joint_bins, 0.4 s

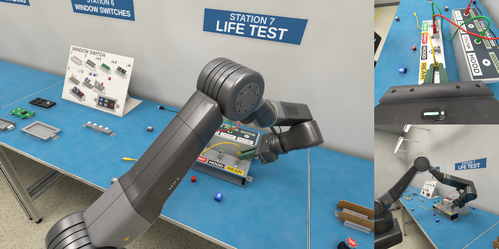R joints 32 57 53 40 99 53, 578 -214 950, 0 75 -66, 100 1 1, 11. Torso joints 449. Base. Camera -61 -261 1498, 75 32 -57, 42 -91 4

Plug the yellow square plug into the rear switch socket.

128 131 128 128 126 126 0 127 128 128 128
